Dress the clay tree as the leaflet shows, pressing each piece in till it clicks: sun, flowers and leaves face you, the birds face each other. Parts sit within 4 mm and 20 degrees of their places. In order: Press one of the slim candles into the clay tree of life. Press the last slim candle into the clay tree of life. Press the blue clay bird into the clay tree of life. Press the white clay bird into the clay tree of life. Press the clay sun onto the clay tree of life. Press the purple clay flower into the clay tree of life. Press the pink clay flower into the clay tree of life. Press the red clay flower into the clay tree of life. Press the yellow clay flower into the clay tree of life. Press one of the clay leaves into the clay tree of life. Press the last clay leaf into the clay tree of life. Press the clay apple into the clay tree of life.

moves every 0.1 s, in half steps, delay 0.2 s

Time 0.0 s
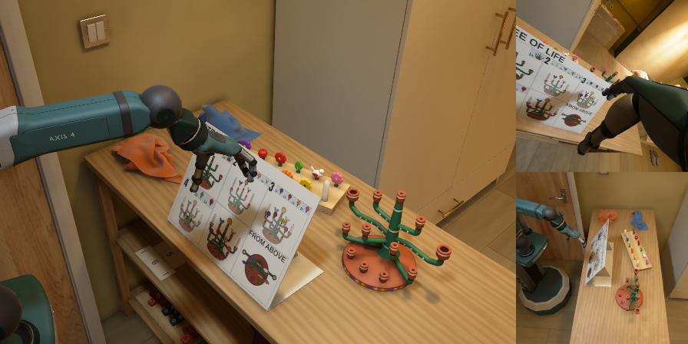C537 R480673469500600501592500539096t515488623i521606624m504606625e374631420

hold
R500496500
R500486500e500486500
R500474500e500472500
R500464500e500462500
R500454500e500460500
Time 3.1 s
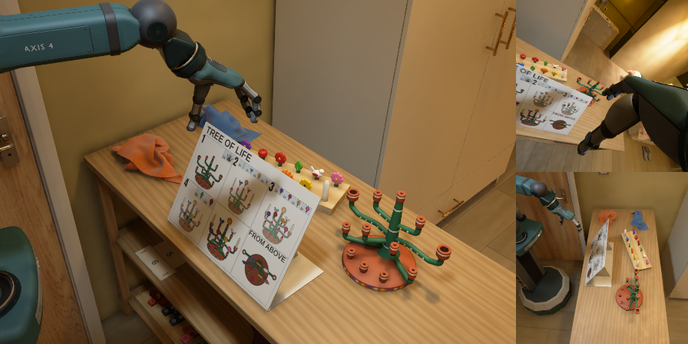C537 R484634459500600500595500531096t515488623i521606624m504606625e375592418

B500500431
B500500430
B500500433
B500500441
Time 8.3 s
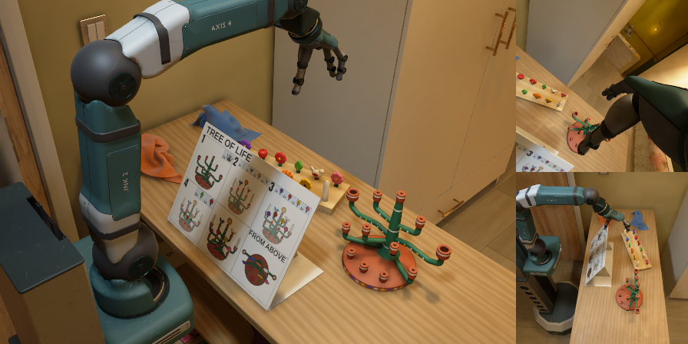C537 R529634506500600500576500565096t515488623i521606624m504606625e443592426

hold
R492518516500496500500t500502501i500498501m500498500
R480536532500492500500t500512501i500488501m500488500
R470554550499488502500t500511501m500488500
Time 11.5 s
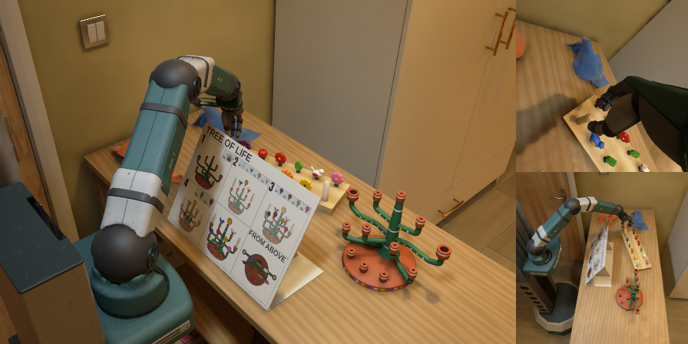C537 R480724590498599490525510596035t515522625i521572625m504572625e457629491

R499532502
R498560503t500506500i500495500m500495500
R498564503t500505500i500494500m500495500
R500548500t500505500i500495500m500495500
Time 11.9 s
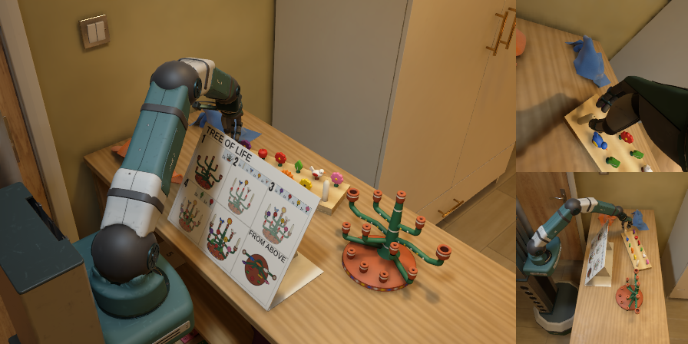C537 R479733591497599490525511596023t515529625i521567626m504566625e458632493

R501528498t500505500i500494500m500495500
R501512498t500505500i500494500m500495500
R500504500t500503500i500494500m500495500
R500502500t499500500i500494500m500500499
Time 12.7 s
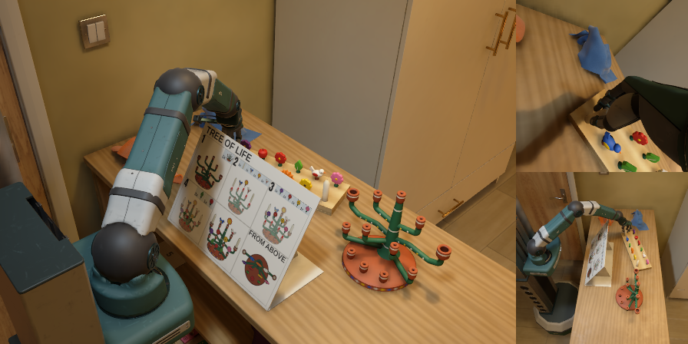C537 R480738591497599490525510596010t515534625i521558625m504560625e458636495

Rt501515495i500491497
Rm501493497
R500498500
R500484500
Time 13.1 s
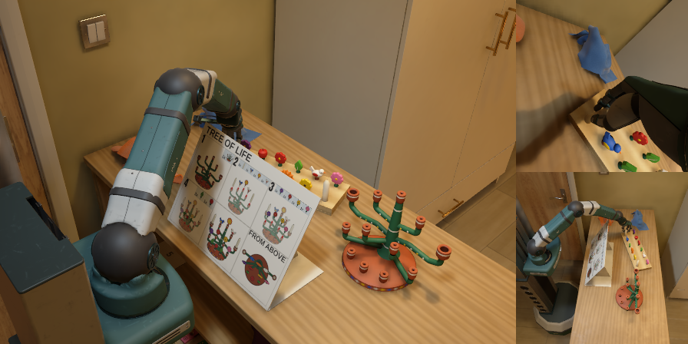C537 R480738591497599490525510596008t516536624i522557625m504560625e458636495

R500468500
R501446498
R506430494500502500500
R523424481500504500500
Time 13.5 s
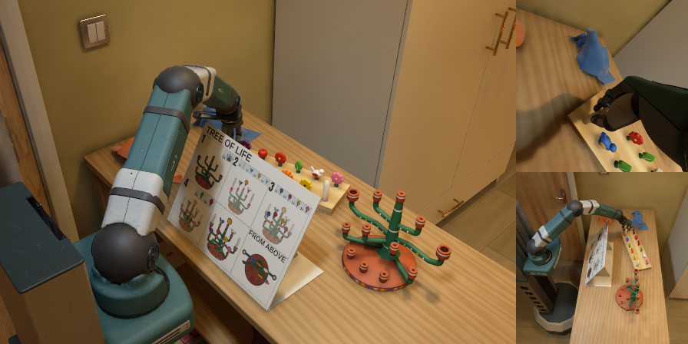C537 R480730591498599490525510596008t516535624i522557625m504561625e458632493

R542426465500508500500
R559434454500510500500
R567444447500512500500
R569454444500514500500
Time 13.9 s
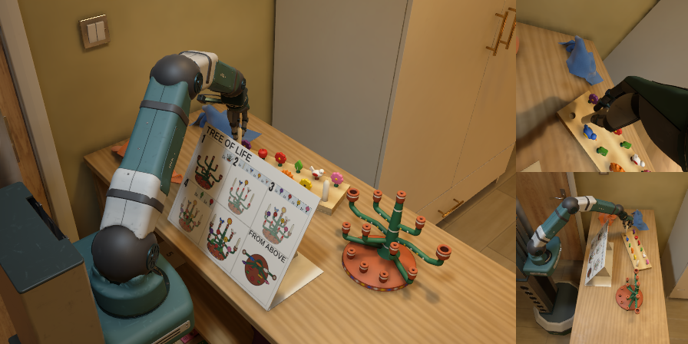C537 R488716584497600491531509595008t516535624i522557625m504561625e459622485

R574458440501514498500
R577462439501514498500t501517494i498491496m500492497
R578466437501514498500t502519493i498489496
R580470439498516499500t502521492i499488495m501491496
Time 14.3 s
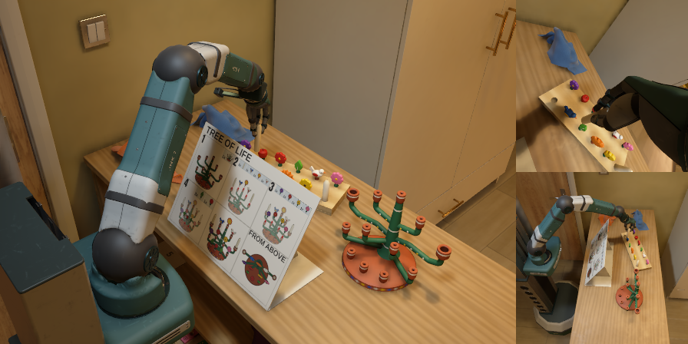C537 R503707572497600492540508591008t516536624i522557625m504561625e463614475

R581474437498516499500t502519493i499489496
R581476437501516498500t501517494i499491496m501492496
R579478436501516498500t501516495i499492497m500492497
R582480435501516498500
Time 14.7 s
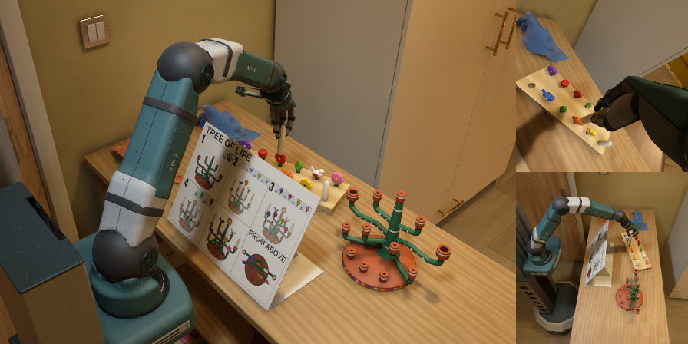C537 R519701558497600493551507586008t516536624i521557625m504561625e467609467

R583484433499516497500
R583488433499516497500t501514495
R582490435501518498500
R582494435501518498500i499492497
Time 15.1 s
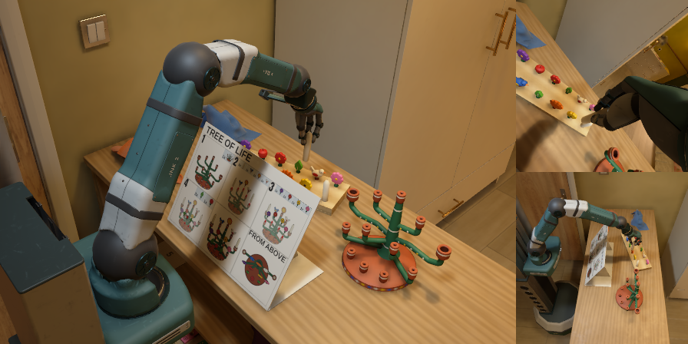C537 R536697545498600494561506579008t516536624i521557625m503561626e471607461

R580500434499516497500
R575508438499516497500t501517494i499491496m501492496
R565514448501514498500t501519493i499489496m501491496
R548518459500510500500t502521491i499488495m501490495
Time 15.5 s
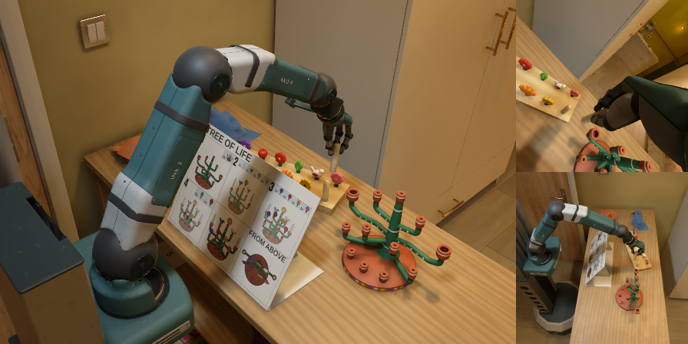C537 R554698530498600495572505569008t516536624i521557625m503560625e476608456

R535520470498506499500t501515495i500492497m501492497
R524518480500504500500t501514495
R516516486500504500500
R507510493t500514495
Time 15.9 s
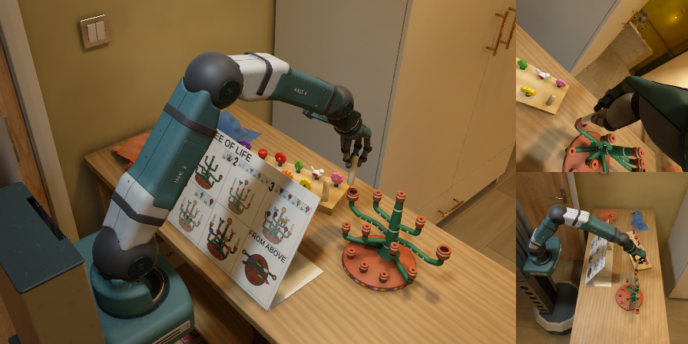C537 R560702525498600495575505566008t516536624i522556625m504561626e480609456

R502504497
hold
hold
R500504500499494495500
R499508502499488490500
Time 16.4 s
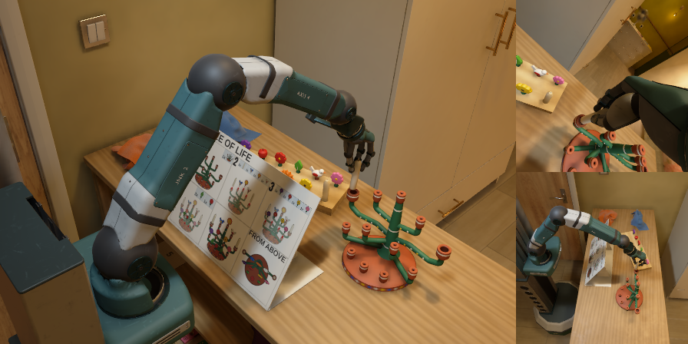C537 R561703524498600495576505565008t516536624i522556625m504561626e480610456

R501508503
R500510500499496497500
R500516500
R500520500
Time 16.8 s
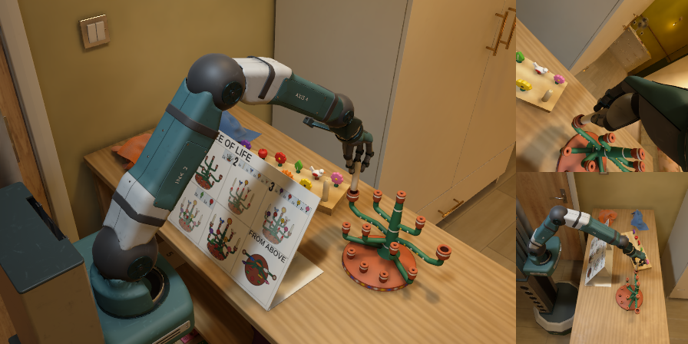C537 R561705524503600494572502569008t516536624i522556625m504561626e480610456

R500520500
R500518500
R500520500
R500522500
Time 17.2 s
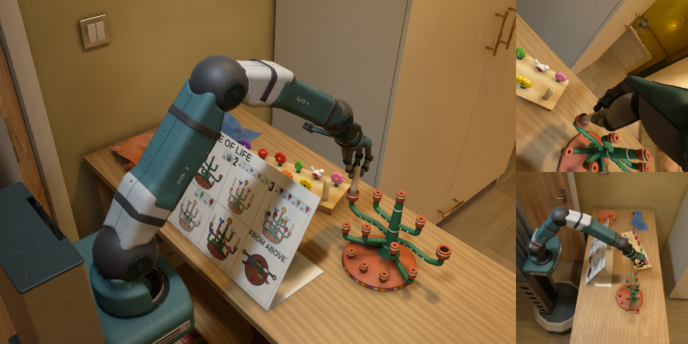C537 R561709524503600494572502570008t516536624i522556625m504561626e482611457

R500520500
R498518499t501515495m501491496
R500522500t501517494i498492497m501490495
R500524500t501520492i498490496
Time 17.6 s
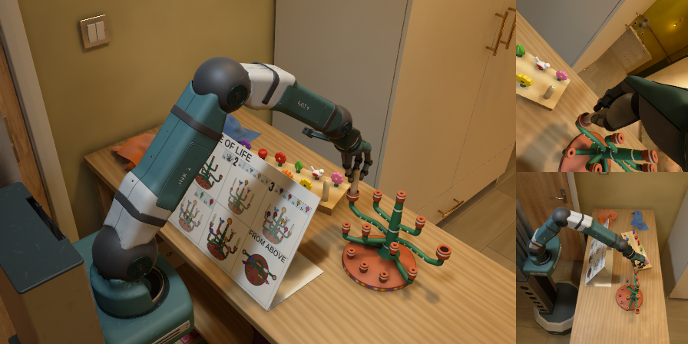C537 R561711524504600494572501570007t516536624i522556624m504560625e483612457

Rt501521492
Rt502522492i499489496m500493498
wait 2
R501508498
R501496498
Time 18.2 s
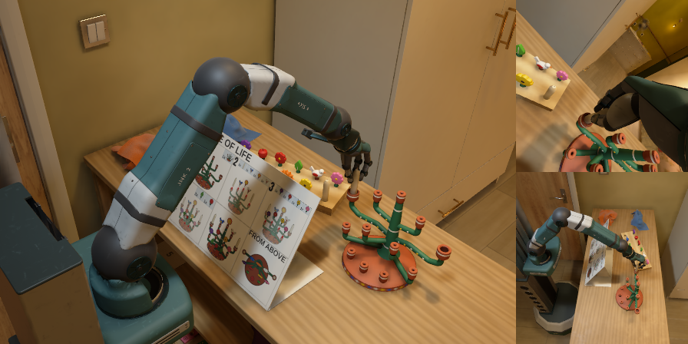C537 R561712525504600494572501570007t516536624i521555624m503560625e483612458

R501496498
hold
hold
R502496501t501510496i500494497m501495498
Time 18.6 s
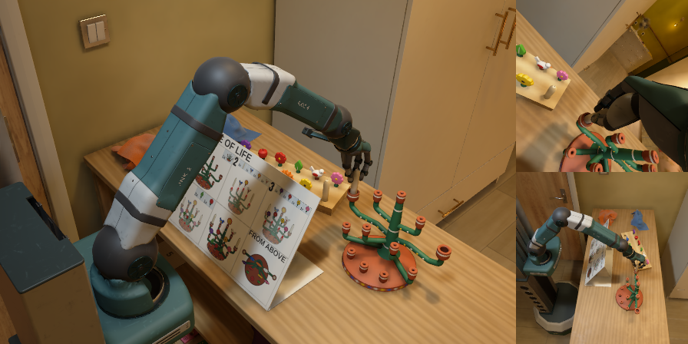C537 R561711524503600494572502570007t516537624i521556625m503561626e482612457

R502494501t500499500i500499500m500499500
R502484504t500498500i500502500m500502500
R499476509t500497500i500504500m500504500
R486494527502498501500t499490500i500512500m500510500
R474522547503496502500t499486499i500514500
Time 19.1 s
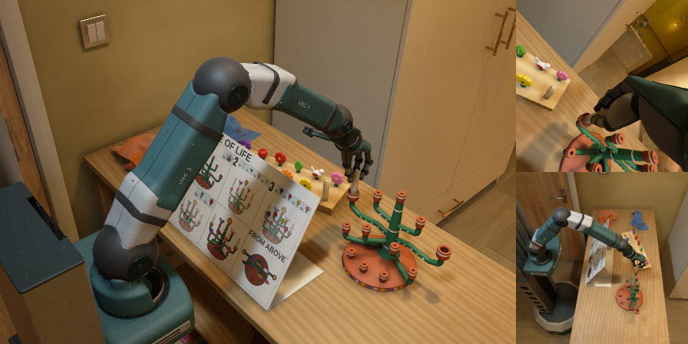C537 R561708525503600494572502570013t516533625i521558625m503563626e482612457

R462546561505496503500t499490500m501506500
R457554567507496504500t500496500
R459552564506496501500
R464546555506496501500i500501501
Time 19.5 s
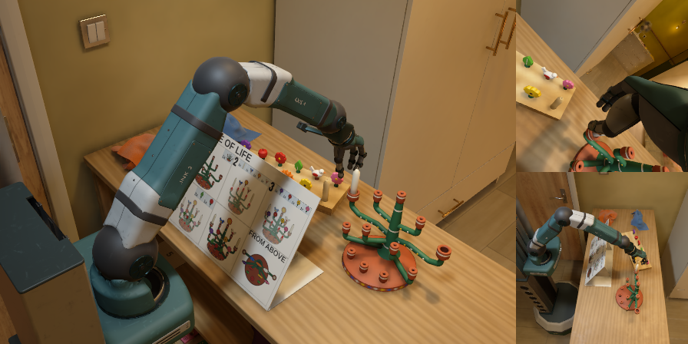C537 R554716537501600497570501572036t515521624i521571625m504572626e482616464

R471534543503496502500
R479522531502496501500
R489510519
R494504506
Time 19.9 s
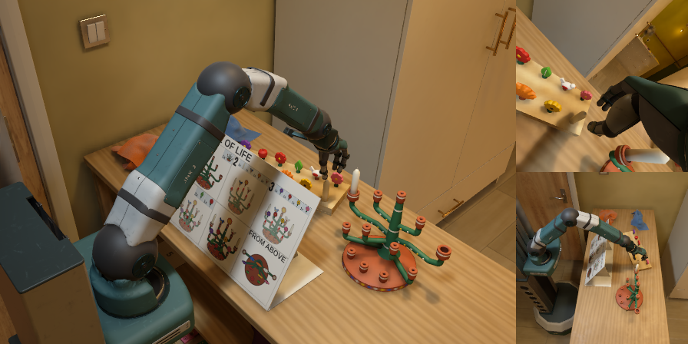C537 R548724547500600500567500574036t515521624i521572626m504572626e482621470

hold
hold
R499532502t500505500i500494500m500494500
R500564504500498500500
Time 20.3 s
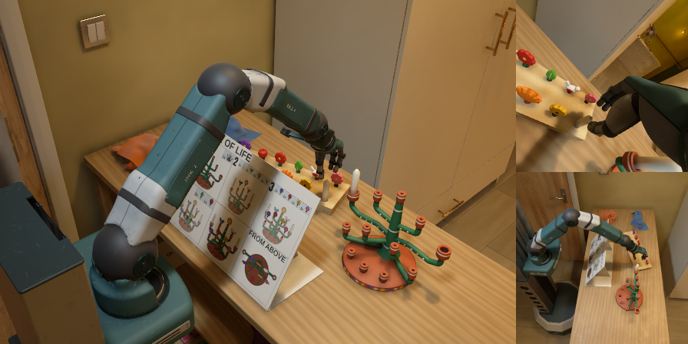C537 R547724548500600500567500574036t515521624i521572626m504572626e482621470

R501568503t500505500i500493500m500494500
R500550500t500504500i500493500m500494500
R501528498t500504500i500493500m500494500
R500514500500500500500t500504500i500493500m500494500
